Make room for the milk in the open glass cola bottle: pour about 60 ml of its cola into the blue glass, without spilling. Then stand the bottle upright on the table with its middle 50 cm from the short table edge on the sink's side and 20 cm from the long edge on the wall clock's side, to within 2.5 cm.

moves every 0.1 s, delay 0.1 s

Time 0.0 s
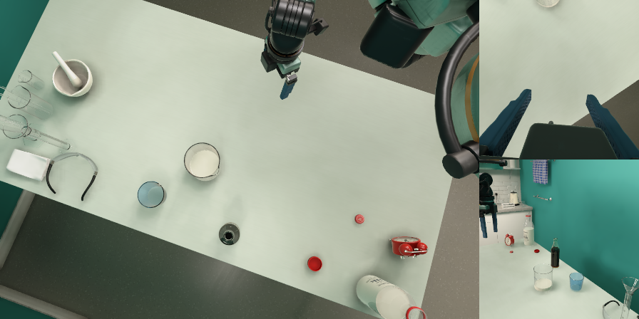C581 R523685330500600500458500591080e550636399

hold
R499504496499500501500
R499510488498500504500
R497518479498501507500
R495524472497501510500
R494527466495501512500
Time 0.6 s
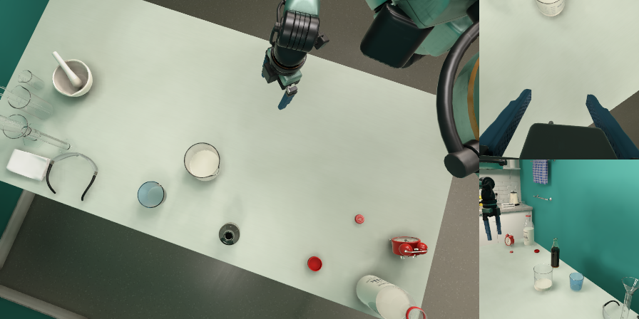C581 R521691324492600498458499591080e547637398

R492529462494502514500
R490529460494502515500
R488527459493502516500e477499472
R488525457493502516500
R487522457493502516500
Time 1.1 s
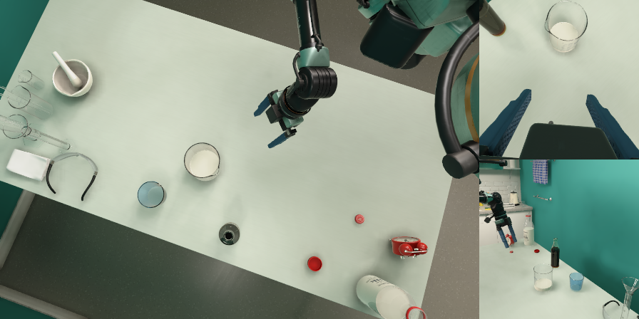C581 R516707302465593488462498592080e536638387

R487521457493502516500
R487520457493502517500
R488519456493502517500
R490518455493502516500
R492518454493502516500
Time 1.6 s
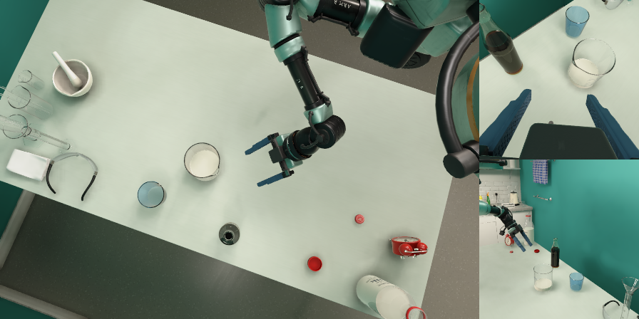C581 R510718278439576479466498594080e521645361

R495519454494502516500e493528439
R498519455494502516500e500527438
R501519456494502515500
R504518459495501513500
R506517465496501511500e514526456
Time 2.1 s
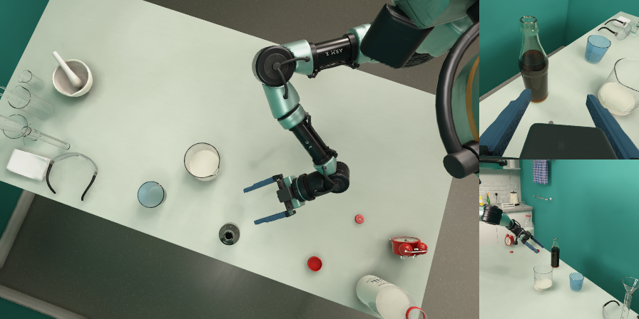C581 R508729254420554474469500595080e518661328

R507514473497501509500e514520465
R506510481498501506500e512512474
R504506489499500503500e507506486
R501502496499500501500e502504497
hold
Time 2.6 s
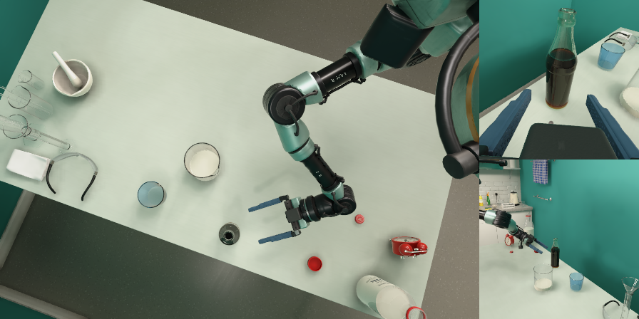C581 R511734242413542473470500596080e525671311

hold
R498501500
R490504497
R479508494
R469512491e499500502
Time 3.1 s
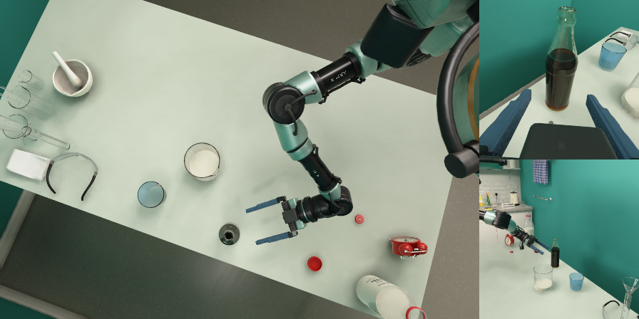C581 R508736241413542473471500596080e525672311

R464514489
R466512489
R471511491
R478509493e501502499
R485506495
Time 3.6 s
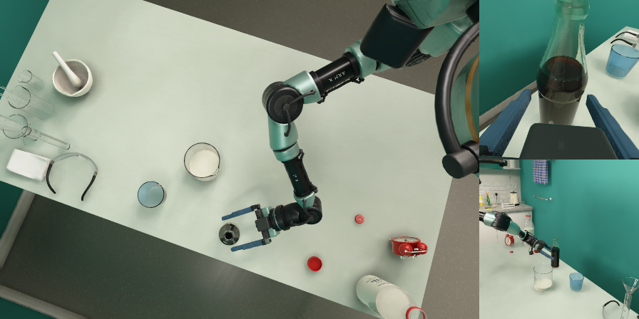C581 R490742236413542474471500596080e524674313

R492503497
R497502499
hold
R499500500
hold
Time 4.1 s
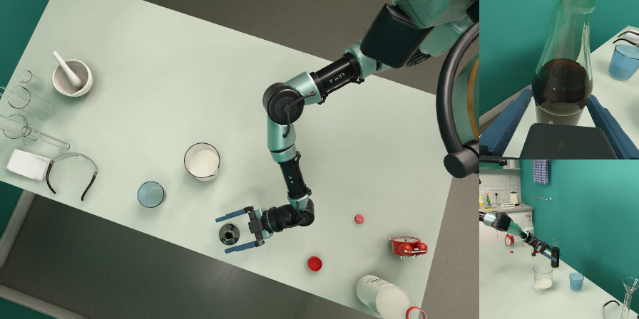C581 R487744235413542473471500596080e525674312

hold
R500500500500500500460
R500500500500500500460
R500500499500500500460
R500500500500500500460
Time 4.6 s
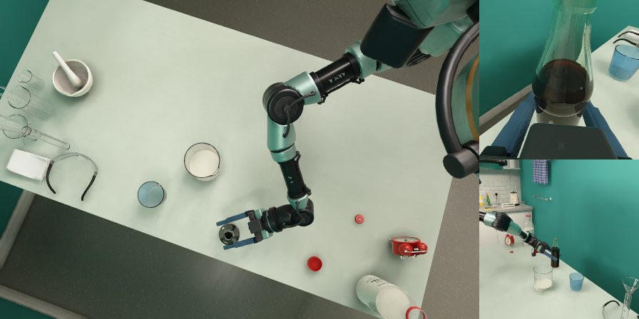C581 R487744235413542473471500596058e525674312

R500498500500500500490
R499490500500500500490
R496479499498501499490
R487470499495504496500e494483507
R480467499492507494500e493481511
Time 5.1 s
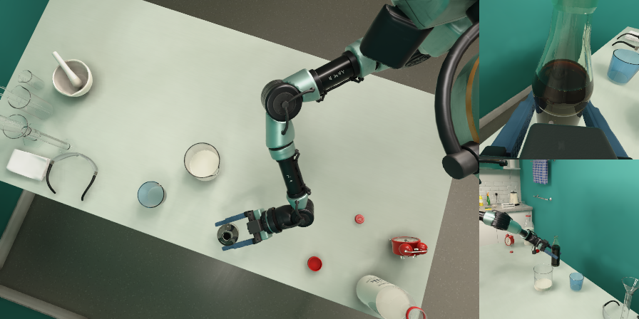C581 R486738235414544474472503596058e524672313

R474472499489509493500e494487512
R471480500487509492500e495494511
R470486500487510491500e497498508
R470489500487510491500e498501506
R470493501487510491500e499503504
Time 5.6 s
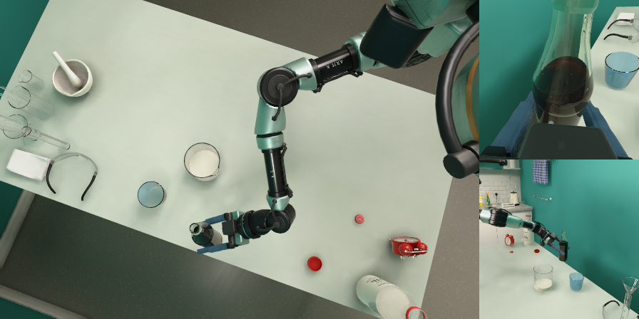C581 R470727235417552478491527596058e521667319

R470495502488509491500e499504504
R470496503488509491500e499504502
R470497503487510491500e500504501
R470497503487510491500e501503498
R471498504487509491500e501504498
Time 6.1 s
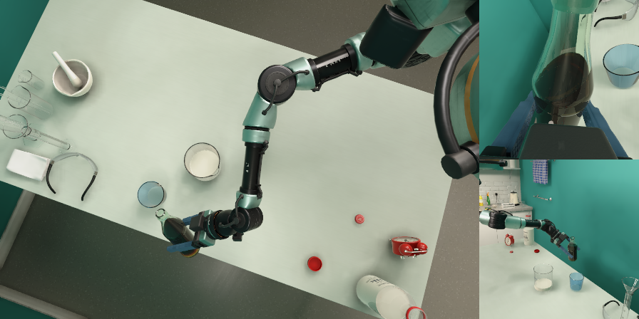C581 R453725236423561480516549586058e521669320

R474499504488508492500e501505495
R477499504490507494500e502504495
R483499503493505495500e502502494
R489500503495504497500e501500495
R495499501e501500498
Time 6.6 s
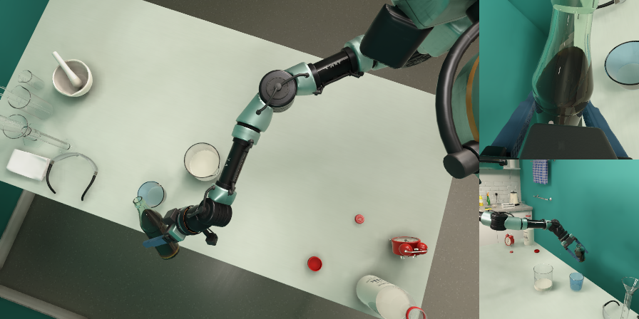C581 R440726238429567478534560573058e522671317

R499498500
R501498500500500499500
hold
hold
hold
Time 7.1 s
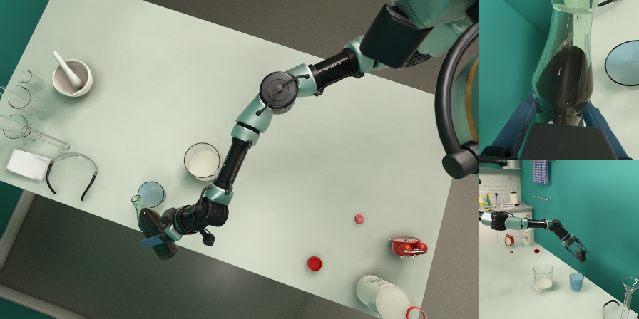C581 R440726238429567478535560572058e522671317

hold
hold
R501497500
hold
hold
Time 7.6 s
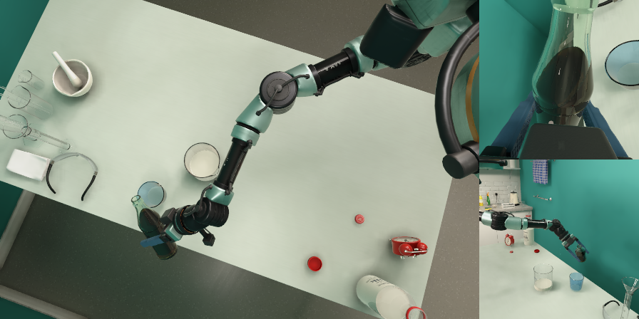C581 R440726238429567478535560572058e522671317

hold
R501502497496500499500
R503507494492500497500
R504517493489500496500
R504526491486500495500
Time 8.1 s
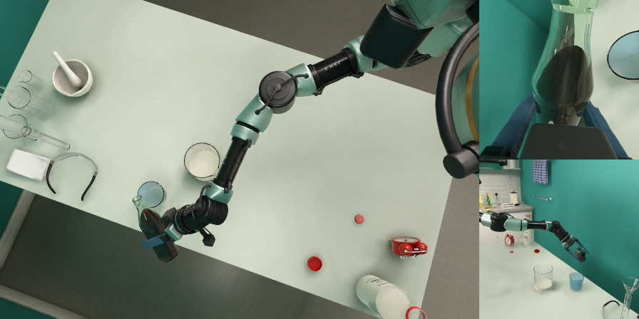C581 R440728236431567473537565567058e522672317

R504532491485500495500
R504532492485500495500
R504527493486500495500e504517502
R502519495488500495500
R502508496490500496500
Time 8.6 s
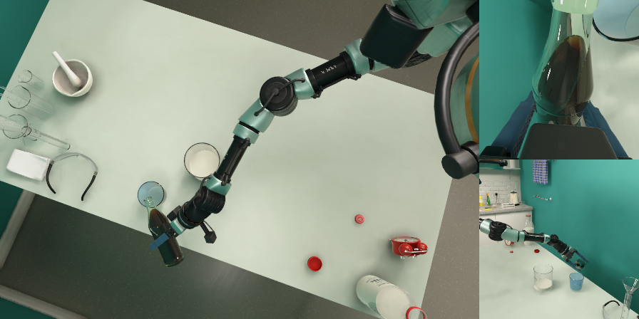C581 R442745232437564455543577547058e525684319

R502499497491500497500
R502495497492500497500
R501493498492500497500
R501493499493500497500
R501493499494500498500
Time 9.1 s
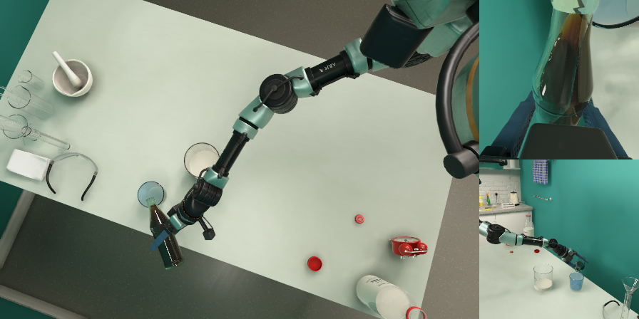C581 R442745230441559445548580534058e525687322

R501493499495500499500
R501494499496500499500
R501495499497500498500
R500496500497500499500
hold
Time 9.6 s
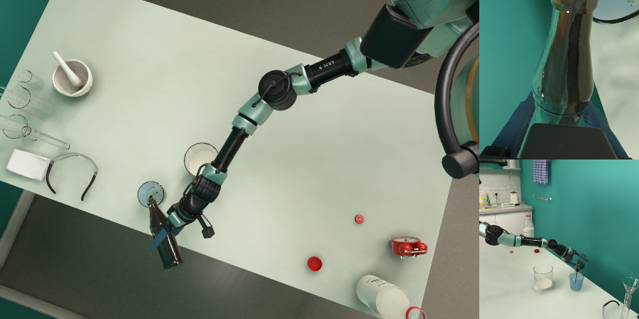C581 R443742229443556441551581528058e525688325

R501498501499500499500
R501497500499500499500
R500497500498500500500
R500497500
hold
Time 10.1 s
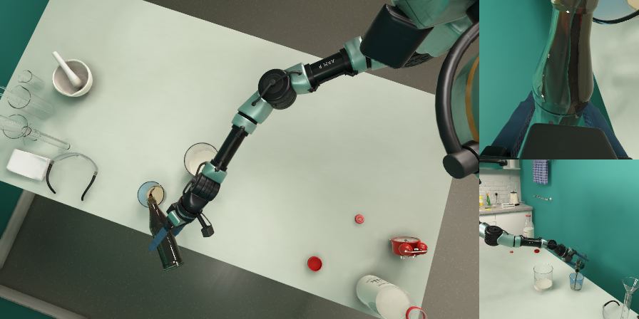C581 R443742230443555439551582526058e525688326

R501497500499500499500
hold
R500497500499500500500
R500497500499500500500
hold
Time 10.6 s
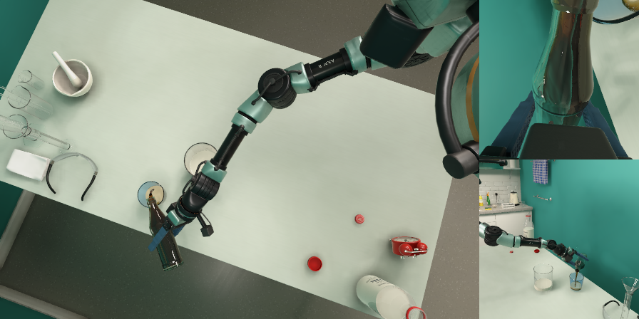C581 R443741229443555438552582524058e525688326

R501498500499500500500
R501498500498500500500
hold
R500501501502500500500
R500504501506500502500
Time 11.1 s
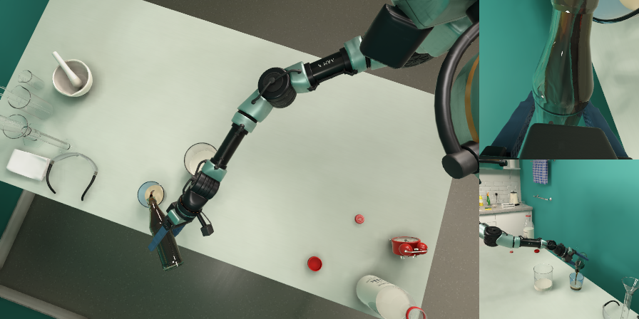C581 R443741229444554437552582523058e525689327

R500507502510500504500
R500510503512500505500
R499509505514500505500e500492486
R498506505515500506500
R498498506514500505500
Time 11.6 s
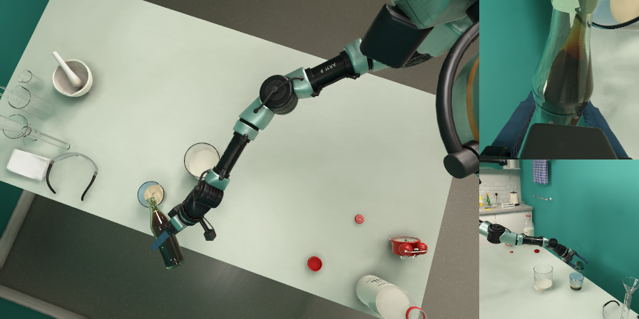C581 R442746231439562450546579541058e525687321

R499492505511500504500
R499493503506500502500
R500497501
hold
hold
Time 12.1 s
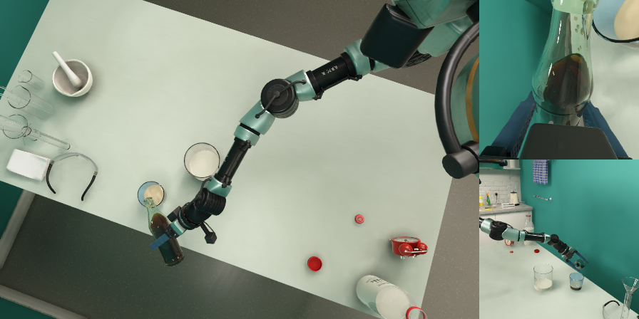C581 R442745232436565459542574552058e525684318

R500498501
hold
hold
hold
hold
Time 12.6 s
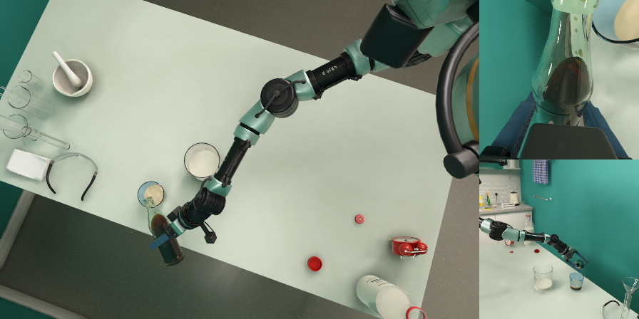C581 R442745233436565459542574551058e525684318

hold
hold
hold
hold
R510498497503499502500
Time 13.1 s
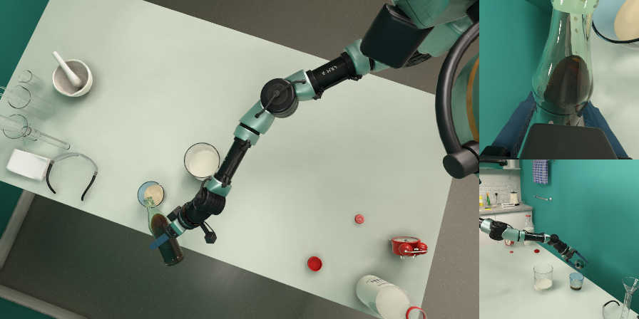C581 R442744233436565459542575551058e525684318

R520497495506499503500
R530495493510498505500
R538494494513498506500e497493498
R545493495514498507500e498492497
R547492498515497508500e499493494
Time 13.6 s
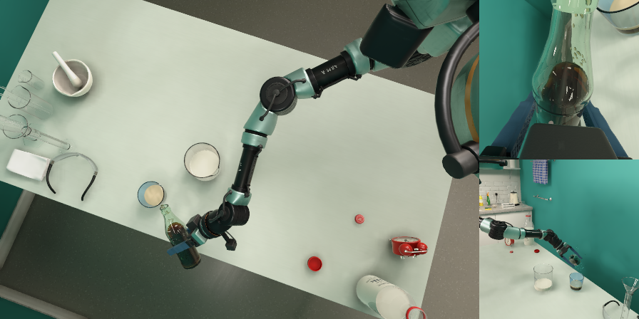C581 R456743230432566468535568565058e524682319

R548491501516497508500e500491491
R548491504517497508500e502491488
R549491507517498508500e504492486
R548490510516498508500e504492486
R547490513516497508500e505494484
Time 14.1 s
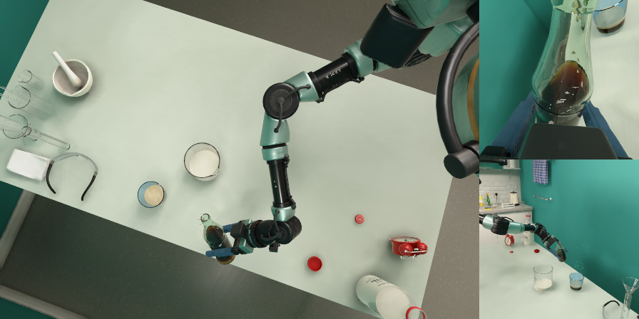C581 R483738231423562484522549584058e525678314

R546490516517498507500e506495485
R545491518517498507500e508496482
R545492520517498508500e509497482
R543494523517498508500e511500481
R541498524516498508500e511501483
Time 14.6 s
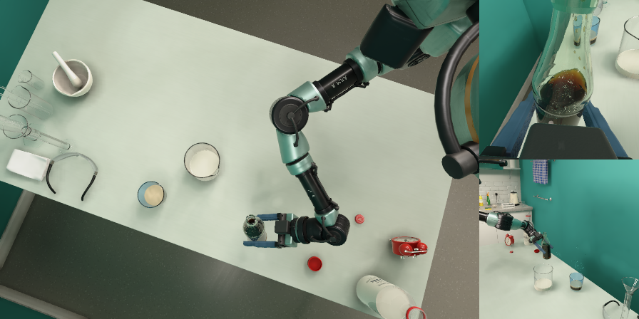C581 R507734240415553498512523596058e528676306

R537504523515497507500e513498480
R531510521513498506500e516488474
R521514516509499505500e516489476
R512516510506500503500e512501486
R506514506e508508493
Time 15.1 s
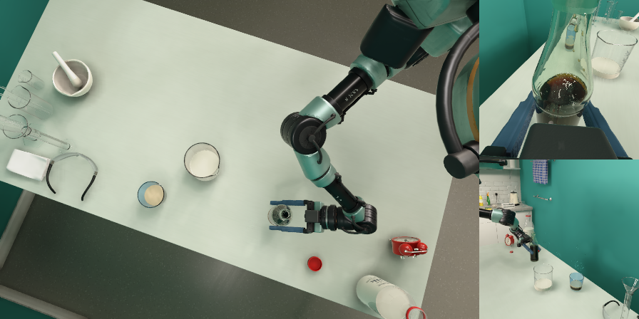C581 R523739250410543504506503600058e535673295

R503511503502500500500e505506496
R501507501501500500500
R501503500
hold
hold
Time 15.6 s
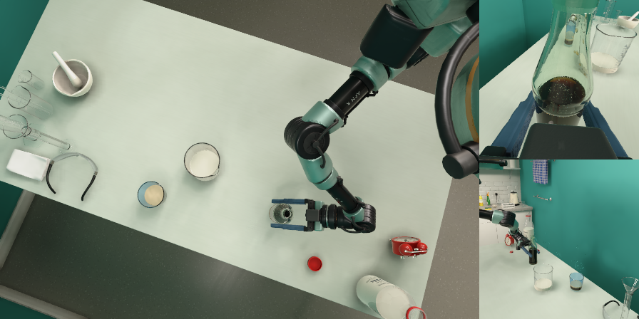C581 R525743251410542506507500600058e538676293

R500499500
hold
hold
hold
R500500501500500500521
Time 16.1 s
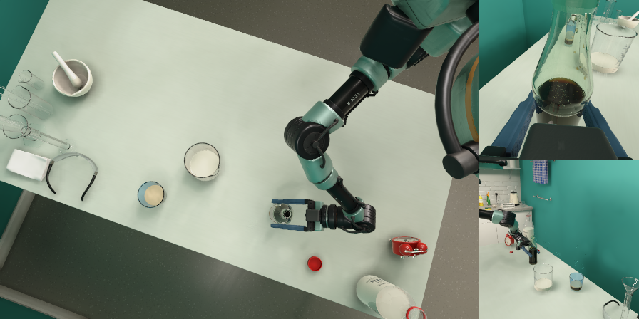C581 R524743251410542506507500600058e538676293

hold
hold
hold
hold
hold
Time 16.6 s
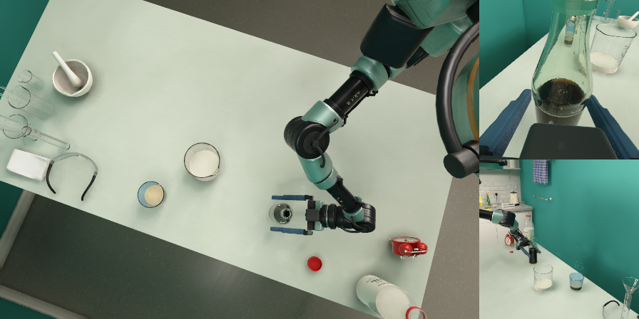C581 R524743251410542506507500600079e538676293

R504500500
R509499499e505498494
R517496499e511490486
R525492498e517484480
R531487498e520479478
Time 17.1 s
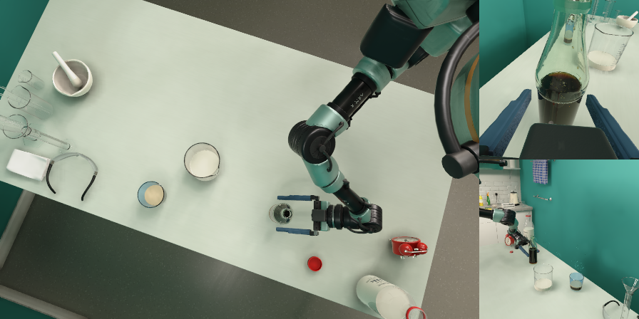C581 R530742251410542506506500600079e540674290

R534484498e525476476
R533482498e525476479
R530482498e525478482
R523486499e519483487
R517489499
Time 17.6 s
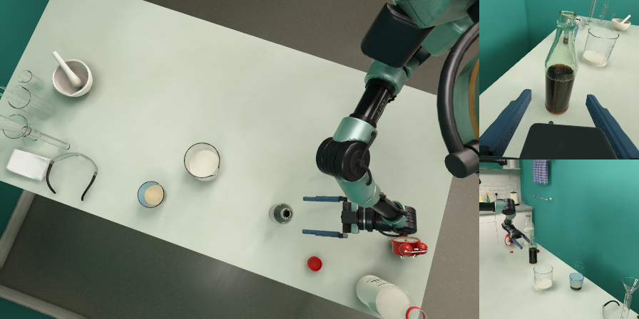C581 R547733250410542506506500600079e552662278

R510493499e508492496
R504497500
hold
hold
hold
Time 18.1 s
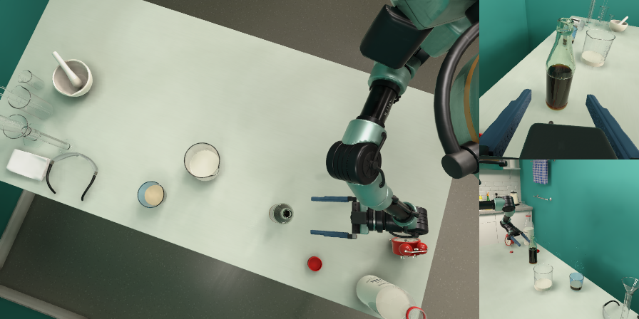C581 R551731250410542506507500600079e556658276

hold
hold
R500501500
hold
R500501500
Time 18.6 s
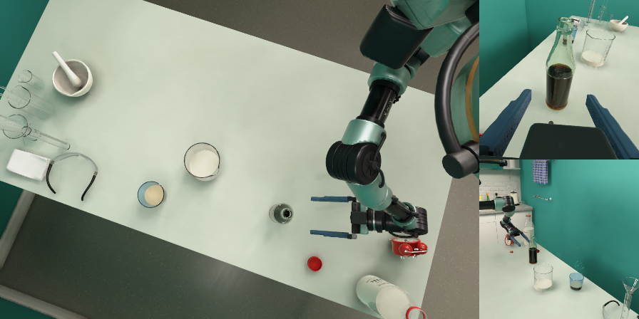C581 R551731250410542506507500600079e556658276

hold
hold
hold
hold
hold
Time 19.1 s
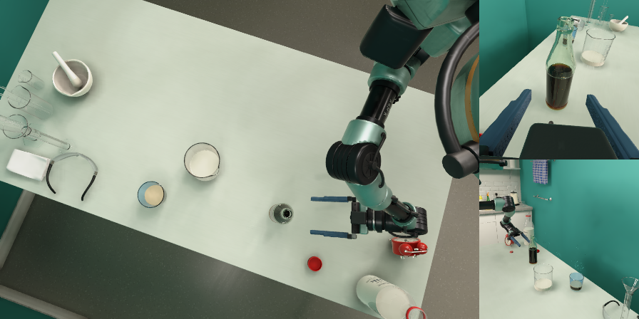C581 R551731250410542506507500600079e556658276

hold
hold
hold
hold
hold
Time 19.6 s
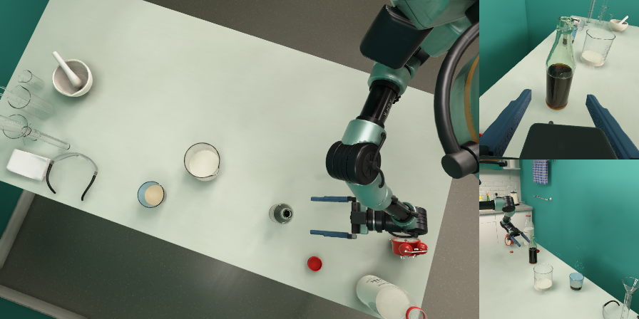C581 R551731250410542506507500600079e556658276

hold
hold
hold
hold
hold
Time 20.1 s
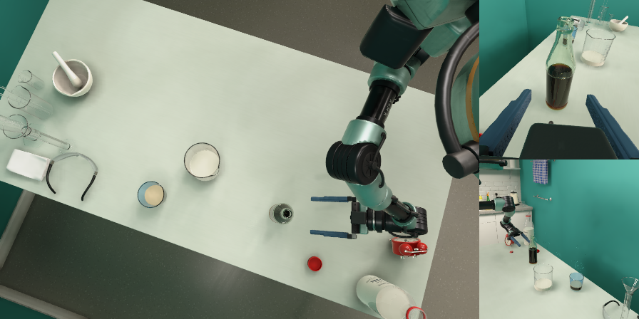C581 R551731250410542506507500600079e556658276

done
